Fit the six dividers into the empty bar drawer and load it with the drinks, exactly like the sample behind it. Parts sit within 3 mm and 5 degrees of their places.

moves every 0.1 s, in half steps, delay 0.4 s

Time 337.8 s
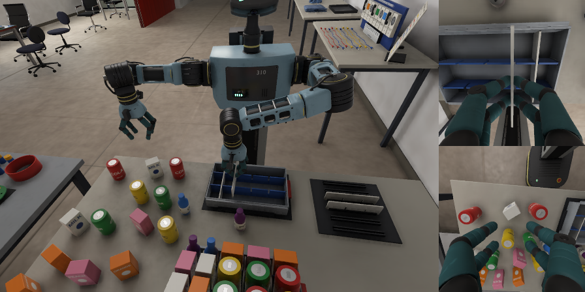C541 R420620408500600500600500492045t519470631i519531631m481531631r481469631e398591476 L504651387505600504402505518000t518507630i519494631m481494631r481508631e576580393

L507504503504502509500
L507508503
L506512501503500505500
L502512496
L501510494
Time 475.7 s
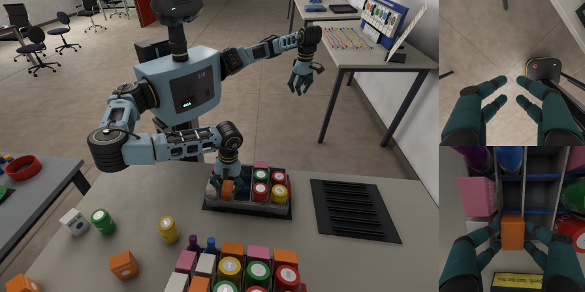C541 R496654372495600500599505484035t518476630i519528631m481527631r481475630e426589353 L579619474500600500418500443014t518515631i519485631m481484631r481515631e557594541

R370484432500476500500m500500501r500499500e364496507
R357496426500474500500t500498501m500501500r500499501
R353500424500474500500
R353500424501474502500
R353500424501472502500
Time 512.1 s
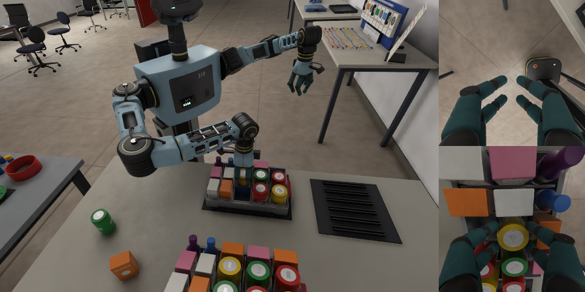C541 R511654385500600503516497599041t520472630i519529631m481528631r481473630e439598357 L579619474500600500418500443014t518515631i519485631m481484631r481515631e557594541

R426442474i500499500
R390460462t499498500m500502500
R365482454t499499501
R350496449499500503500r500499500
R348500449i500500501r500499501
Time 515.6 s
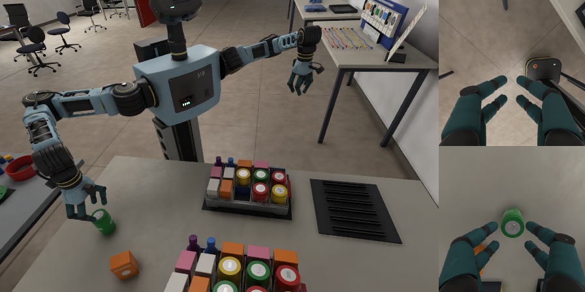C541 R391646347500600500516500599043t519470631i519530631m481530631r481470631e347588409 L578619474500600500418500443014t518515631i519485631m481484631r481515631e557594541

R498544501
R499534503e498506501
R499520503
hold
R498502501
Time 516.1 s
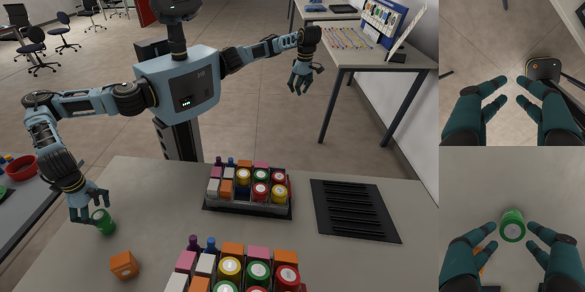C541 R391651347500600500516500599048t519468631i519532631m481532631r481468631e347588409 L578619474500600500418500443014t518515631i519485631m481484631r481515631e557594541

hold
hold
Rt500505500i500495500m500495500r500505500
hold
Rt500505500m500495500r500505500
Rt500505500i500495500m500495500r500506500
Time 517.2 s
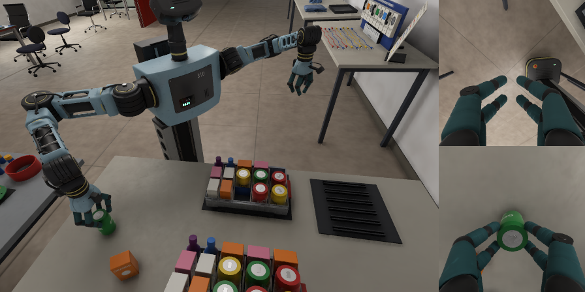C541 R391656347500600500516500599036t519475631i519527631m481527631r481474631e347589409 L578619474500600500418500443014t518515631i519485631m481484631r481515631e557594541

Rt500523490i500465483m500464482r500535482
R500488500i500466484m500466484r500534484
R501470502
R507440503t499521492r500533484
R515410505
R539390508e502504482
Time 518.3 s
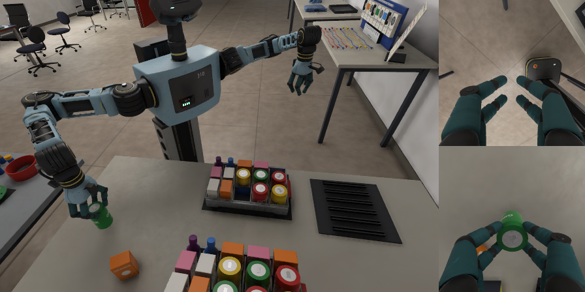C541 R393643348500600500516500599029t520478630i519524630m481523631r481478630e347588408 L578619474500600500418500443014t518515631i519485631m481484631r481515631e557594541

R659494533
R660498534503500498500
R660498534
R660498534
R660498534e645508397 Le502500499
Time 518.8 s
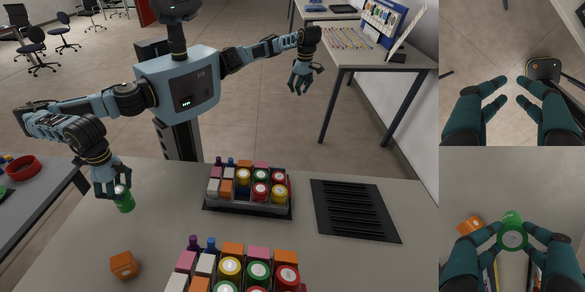C541 R419629352499600500516500599029t520478630i519524630m481523631r481478630e354588389 L578619474500600500418500443014t518515631i519485631m481484631r481515631e557594541

R660498534e654504414
R660498534e661500432
R660498534501500497500e664498451
R660498534
R660498534
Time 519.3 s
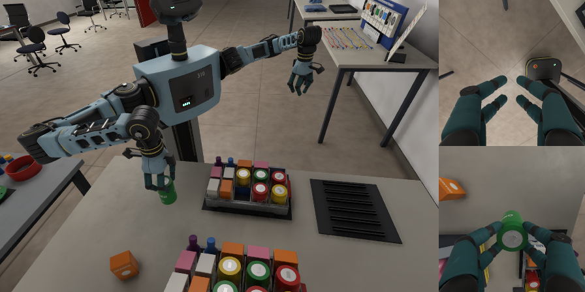C541 R452629358499600501516499599029t520478630i519524630m481523631r481478630e378591362 L579619474500600500418500443014t518515631i519485631m481484631r481515631e557594541

R652498533
R638498530
R612500525
R580500520
R546500513
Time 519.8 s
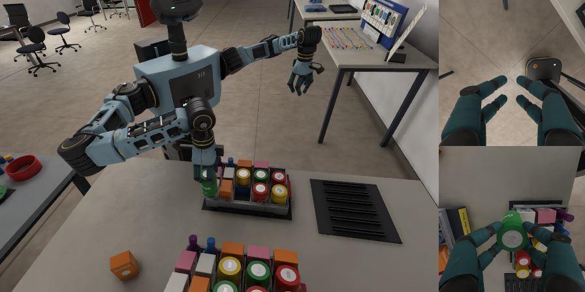C541 R486629365499600502516498599029t520478630i519524630m481523631r481478630e412590352 L579619474500600500418500443014t518515631i519485631m481484631r481515631e557594541

R520498506
hold
hold
hold
Rt499520492i501466484m501467484r501533484
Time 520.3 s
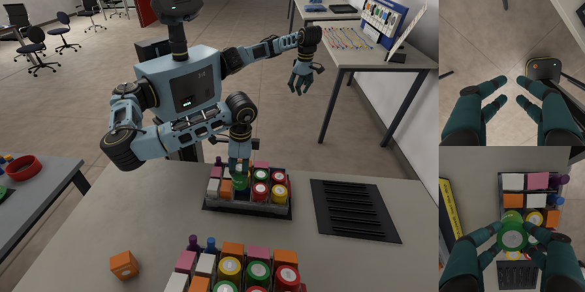C541 R508629369499600502516498599029t520478630i519524630m481523631r481478630e434590355 L579620474500600500418500443014t518515631i519485631m481484631r481515631e557594541

Ri501466484m501467484r501533484
Ri501466484m501467484r501533484
R496498500i501466484m501467484r501533484
Ri501466484m501467484r501533484
Ri501466484m501467484r501533484
Ri501466484m501467484r501533484
Ri502466484m502467484r502533484
Ri502466484m502467484r502533484
R496502500i502466484m502467484r502533484
R496514500502500499500i502466484m502467484r502533484
R496532500i502466484m502467484r502533484
R497550499i502466484m502467484r502533484
R497562499i502466484m502467484r502533484e494522499
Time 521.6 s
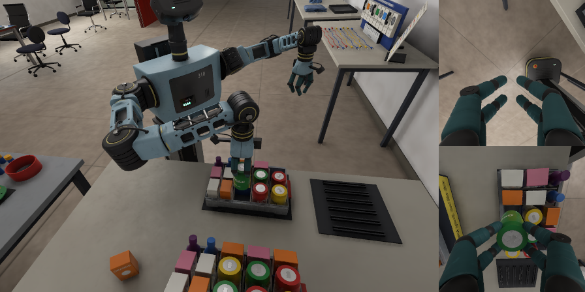C541 R509629369500600502516498599029t520478630i519524630m481523631r481478630e435590355 L579619474500600500418500443014t518515631i519485631m481484631r481515631e557594541

R497570499i502466484m502467484r502533484e494522499
R496570500i502466484m502467484r502533484
R497568502i502466484m502467484r502533484
R498562501t498520493i502466484m502467484r502533484
R497554499i502466484m502467484r502533484
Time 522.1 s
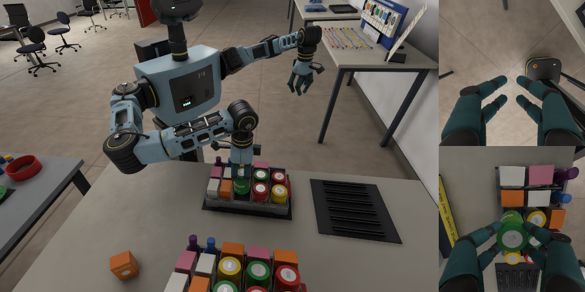C541 R509637369500600502516498599029t520478630i519524630m481523631r481478630e434593354 L579619474500600500418500443014t518515631i519485631m481484631r481515631e557594541

R497540499i502466483m502467484r502533484
R496524500i502466483m502467484r502533484
Ri502466483m502467484r502533484
Ri502466483m502467484r502533484
Ri502466483m502467484r502533484
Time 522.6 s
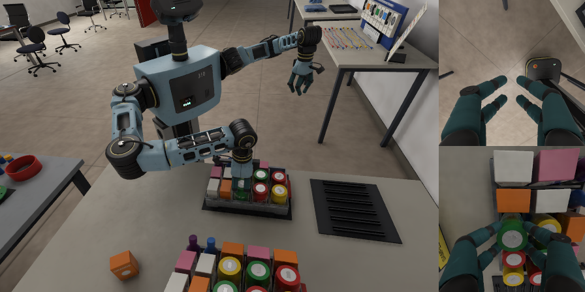C541 R509651369500600502516498599029t519478630i519524630m481523631r481478631e433598355 L579619474500600500418500443014t518515631i519485631m481484631r481515631e557594541

R498498501i502466483m502467484r502533484
Ri502466483m502467484r502533484
Rt499511497i501482494m501482494r501518494
Rt500499500i500500501m500500499r500499500
Rt500498500i500502500m500502500r500498500
R497500499t500496500i500504500m500504500r500496500
Rt500496500i500504499m500504500r500496500
R497500499
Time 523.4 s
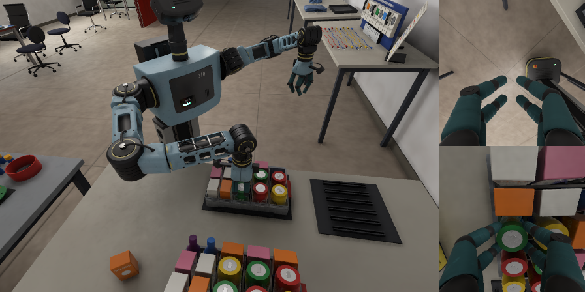C541 R509654369500600502516498599030t519478630i519524630m481523631r481478631e433600355 L579619474500600500418500443014t518515631i519485631m481484631r481515631e557594541

hold
Ri500499500r500498500
R497488499t500499500i500500501m500501500
R497470499t500498500r500498500
R486450493500498500500
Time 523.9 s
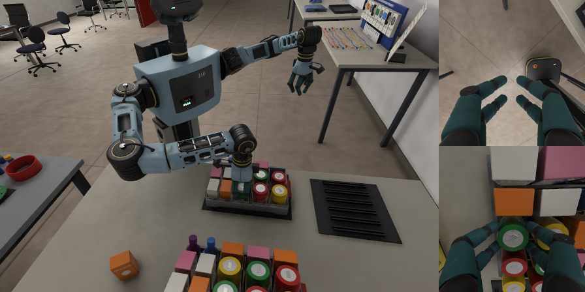C541 R509654369500600502516498599041t519472630i519529630m481529631r481472631e433600355 L579619474500600500418500443014t518515631i519485631m481484631r481515631e557594541

R464438481500494500500
R432444458500488500500
R399464437500482500500
R374482420500478500500e374490489
R360496412498476501500t499500501e363490498
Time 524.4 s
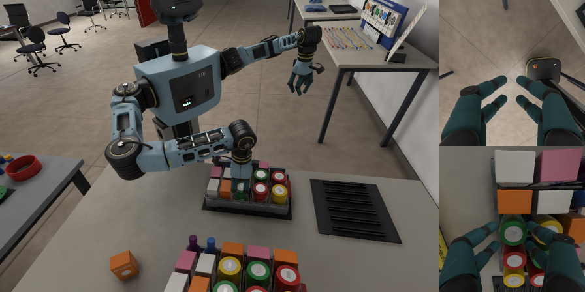C541 R508649369501600502516498599043t519471630i519530631m481529631r481470631e433599354 L579619474500600500418500443014t518515631i519485631m481484631r481515631e557594541

R356498410498474501500
R357500412498474501500
R359500410498474501500
R359500410498474501500
R356500410499474503500
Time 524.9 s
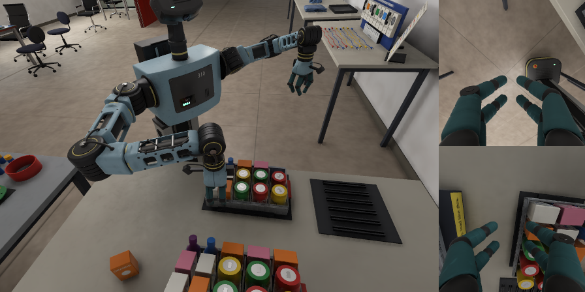C541 R486643355501600502502498600043t519470631i519530631m481529631r481470631e412595352 L579619474500600500418500443014t518515631i519485631m481484631r481515631e557594541

R356500410498476501500
R356500410497476502500
R359500410497474502500
R362500413497474502500
R367500417498476501500
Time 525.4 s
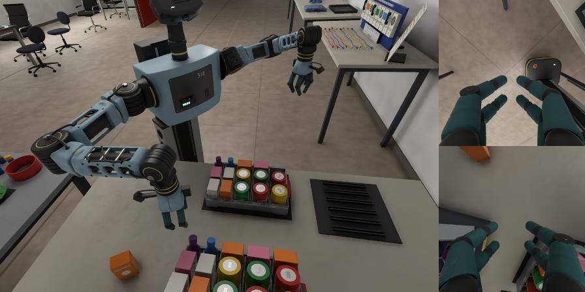C541 R457643336501600502484499599043t518470631i519530631m481529631r481470631e386594358 L579619474500600500418500443014t518515631i519485631m481484631r481515631e557594541

R388506430498480501500
R417514449498486501500
R450516470
R475512487498496504500
hold
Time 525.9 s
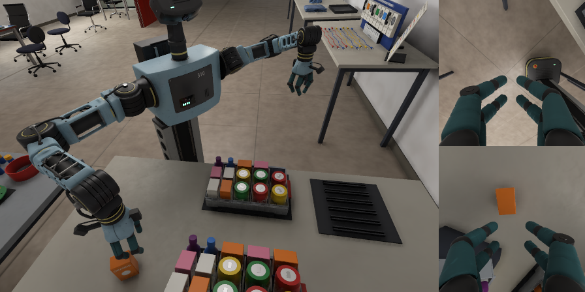C541 R429643318501600501466500594043t518470631i519530631m481529631r481470631e372592367 L578619474500600500418500443014t518515631i519485631m481484631r481515631e557594541

hold
R498500501
hold
R498502501t500499500i500501500m500501500r500499500
R498510501
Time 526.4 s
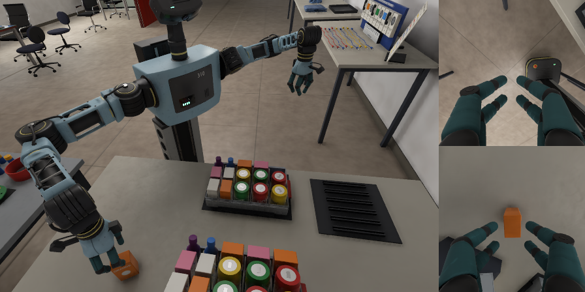C541 R421646312500600500462500592043t518470631i519530631m481529631r481470631e369592369 L578619474500600500418500443014t518515631i519485631m481484631r481515631e557594541

R499524503
R499538503
R499548503499500498500
R498544501
R498534501
hold
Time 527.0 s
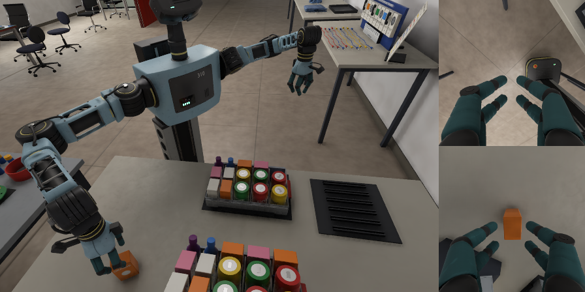C541 R421648312499600500462500592044t518470631i519530631m481530631r481470631e369592369 L578619474500600500418500443014t518515631i519485631m481484631r481515631e557594541

R499508503
hold
hold
hold
hold
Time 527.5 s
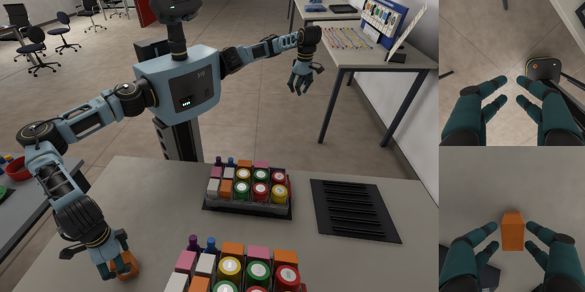C541 R421656312500600500462500592044t518470631i519530631m481530631r481470631e369593369 L578619474500600500418500443014t518515631i519485631m481484631r481515631e557594541

hold
R501498502
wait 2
Rt500506500i500495500m500495500r500505500
hold
Rt500506500i500495500
Rt500506500i500495500m500496500r500505500
Rt500501500i500499500m500501500r500505500
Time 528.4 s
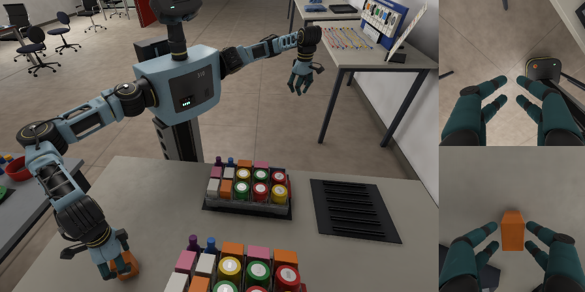C541 R421656312500600500462500592044t518470631i519530631m481530631r481470631e369593369 L578619474500600500418500443014t518515631i519485631m481484631r481515631e557594541

Rm500501500
Rt500506498i500491498m500492499r500506499
Rt500516494i500477492m500477493r500519493
Rt500523491i500465485m500466486r500531486
Rt500524490i500464483m500465484r500533484
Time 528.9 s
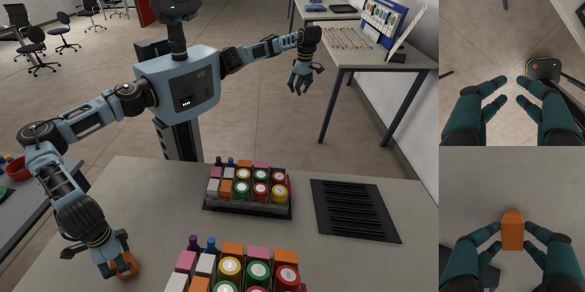C541 R421656312500600500462500592035t518476632i519527632m481527631r481476631e369593369 L578619474500600500418500443014t518515631i519485631m481484631r481515631e557594541

R499488503
R499470503
R504440507500502500500
R514406510
R535386525500504500500
R562382544500508500500
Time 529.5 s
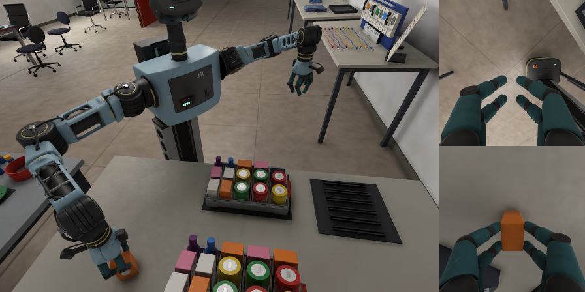C541 R421656312500600500462500592030t518478630i519525631m481525631r481478631e369593369 L578619474500600500418500443014t518515631i519485631m481484631r481515631e557594541

R591402563500512500500
R612430577500514500500e545492466 Le501500502
R626460585500516500500e559496462
R632482591500518500500e568496458
R636492593500518500500e580498455
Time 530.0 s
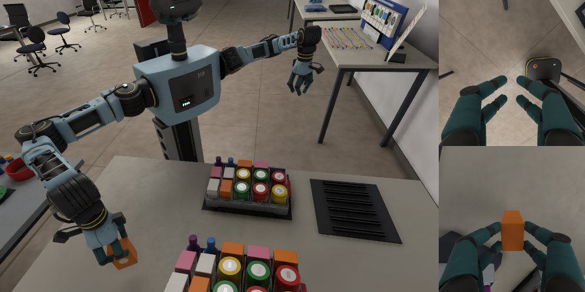C541 R426638316500600499464501593030t518478630i519525631m481525631r481478631e370591368 L578619474500600500418500443014t518515631i519485631m481484631r481515631e557594541

R637496594500518500500
R636498596500518500500
R636498596501518497500
R636500596501518497500
R637500594501518497500e631496477
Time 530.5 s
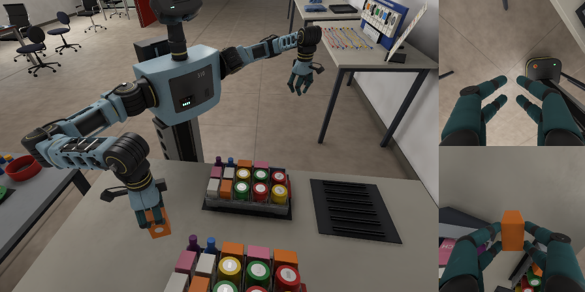C541 R451629332500600499475501597030t518478630i519525631m481525631r481478631e382591360 L579619474500600500418500443014t518515631i519485631m481484631r481515631e557594541

R637500594499518498500e639494486
R637498594499516498500e639490498
R636498596499516498500
R636498596501518497500
R636498596501518497500
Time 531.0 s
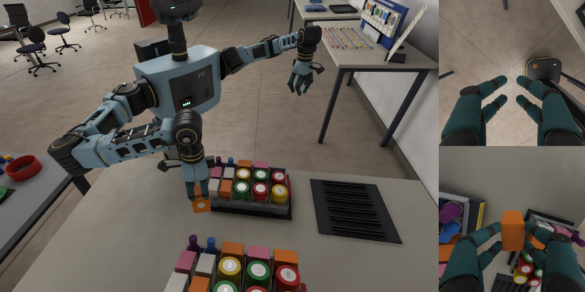C541 R479629351499600498487502599030t518478630i519525631m481525631r481478631e405591352 L579619474500600500418500443014t518515631i519485631m481484631r481515631e557594541

R636498596500518496500
R636498596498518497500
R635498594498518497500e637484583
R628498591498518497500e625482593
R615500583498516497500t500522491m500465483e612484599
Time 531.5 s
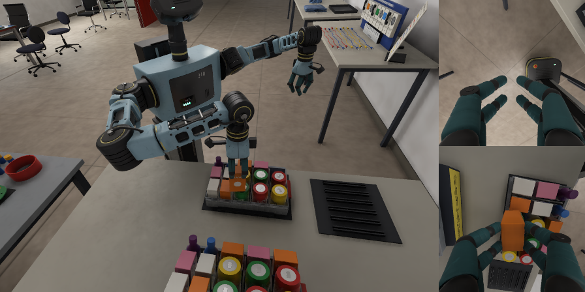C541 R508629370498600498500502600030t518478630i519525631m481525631r481478630e435589355 L579619474500600500418500443014t518515631i519485631m481484631r481515631e557594541

R594498568498512497500e586488592
R566498550500508496500
R538498530500506496500
R519498514
hold
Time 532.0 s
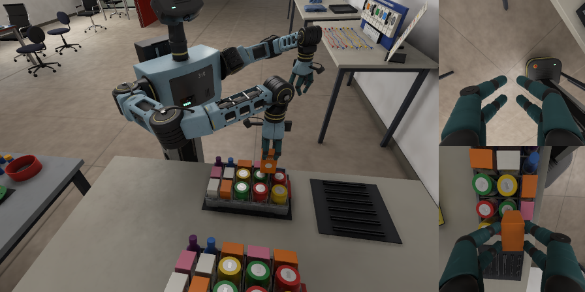C541 R536629388498600497512503599030t518478630i519525631m481525631r481478630e463586371 L579620474500600500418500443014t518515631i519485631m481484631r481515631e557594541

hold
hold
hold
hold
R496498500
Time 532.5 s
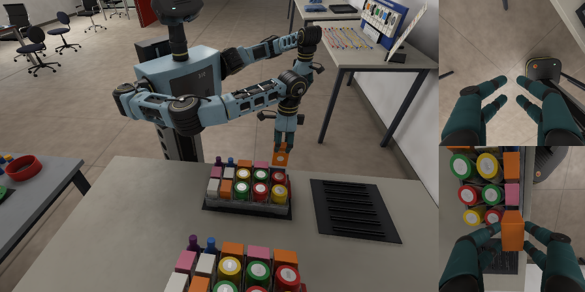C541 R545629394499600497517503599030t518478630i519525631m481524631r481478631e471585381 L579619474500600500418500443014t518515631i519485631m481484631r481515631e557594541

R493498500
hold
hold
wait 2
R496512500500498500500
R494530499502498499500
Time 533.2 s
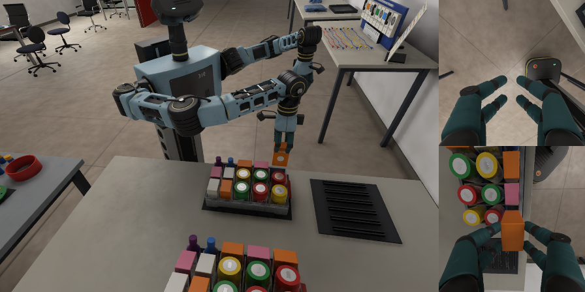C541 R545629395500600497517503599030t518478630i519525631m481524631r481478631e470585381 L579619474500600500418500443014t518515631i519485631m481484631r481515631e557594541

R494546499
R494554499502498499500
R496554500
R496548500
R497542502
R496542500
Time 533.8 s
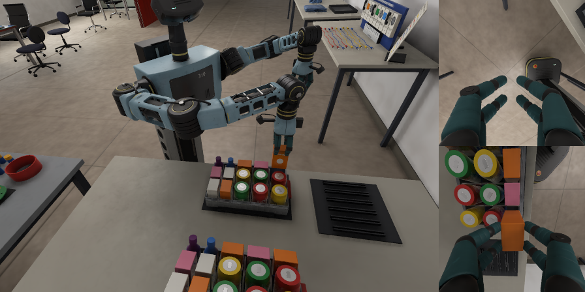C541 R545633394500600497516503599030t518478630i519525631m481524631r481478631e470588380 L579619474500600500418500443014t518515631i519485631m481484631r481515631e557594541

R497548499
R497554499
R499548498
R497538499
R497522499e502504503
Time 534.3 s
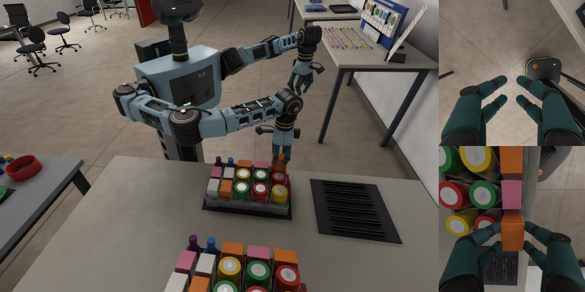C541 R544644394500600498515502599030t518478630i519525631m481524631r481478631e470593379 L579619474500600500418500443014t518515631i519485631m481484631r481515631e557594541

Rt500522492i500464482m500465482
hold
hold
hold
Rt500511497i500481494m500481494r500518494
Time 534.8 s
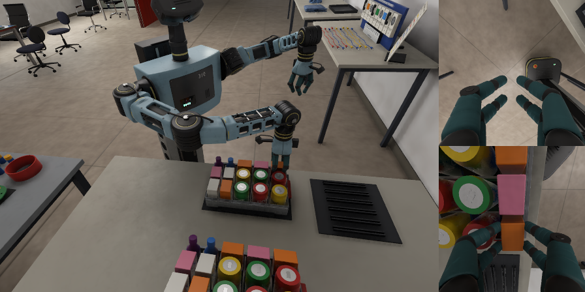C541 R545654394500600498515502599030t518478630i519525631m481524631r481478631e469598379 L579619474500600500418500443014t518515631i519485631m481484631r481515631e557594541

Rt500501500i500501500m500501500r500501500
Rt500498500i500502500m500502500r500498500
Rt500497500i500502500m500502500r500497500
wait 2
R497492499m500499500
R497480499
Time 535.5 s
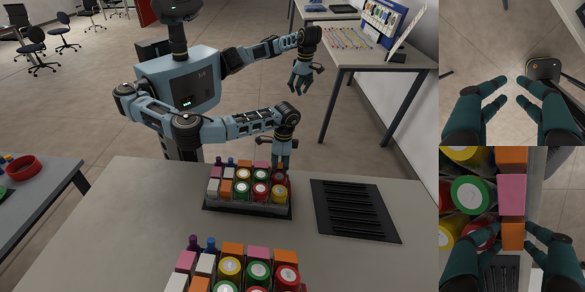C541 R545654394500600498515502599035t518476631i519527631m481527631r481476631e469597379 L579619474500600500418500443014t518515631i519485631m481484631r481515631e557594541

R497456499
R497432502
R497408502
R497390502t500499500r500499500
R496382500m500501500
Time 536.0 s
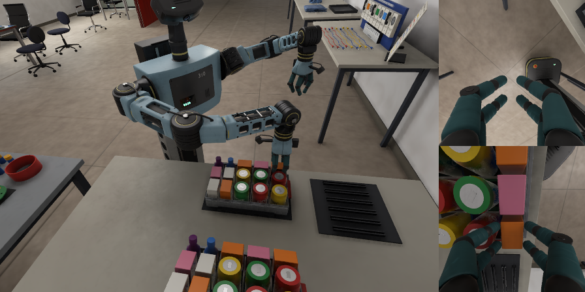C541 R545652394500600498515502599037t518474631i519527631m481527631r481474631e469597379 L579619474500600500418500443014t518515631i519485631m481484631r481515631e557594541

R496388500503500501500
R496406500
R497430499504500500500
R497456499e505472511
R497478499503500501500
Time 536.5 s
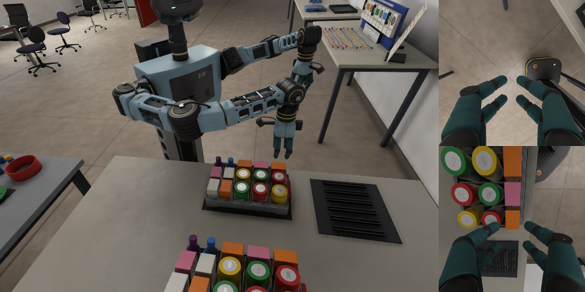C541 R545632394500600498515502599038t518473631i519527631m481527631r481473631e470588379 L579619474500600500418500443014t518515631i519485631m481484631r481515631e557594541

hold
hold
R496498500
hold
hold
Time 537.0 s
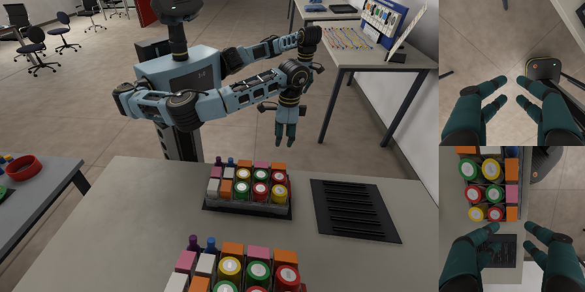C541 R545620394500600500515500599038t518473631i519527631m481527631r481473631e470581381 L579619474500600500418500443014t518515631i519485631m481484631r481515631e557594541

hold
hold
hold
hold
hold
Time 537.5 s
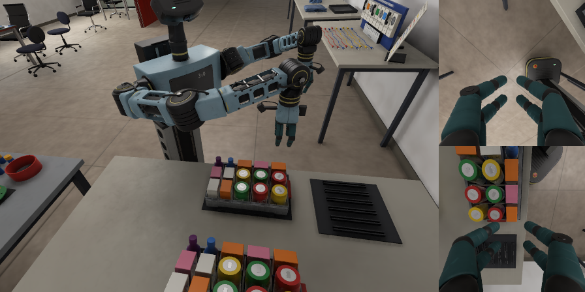C541 R545620394500600500515500599038t518473631i519527631m481527631r481473631e470581382 L579619474500600500418500443014t518515631i519485631m481484631r481515631e557594541

hold
hold
hold
hold
hold
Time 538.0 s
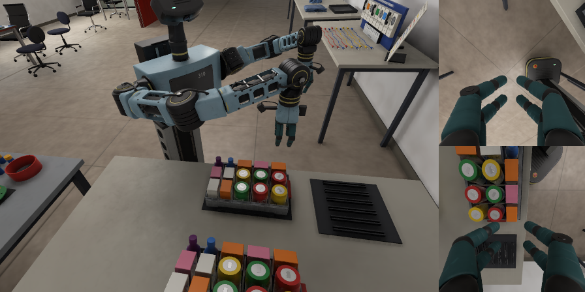C541 R545620394500600500515500599038t518473631i519527631m481527631r481473631e470581382 L579619474500600500418500443014t518515631i519485631m481484631r481515631e557594541

done
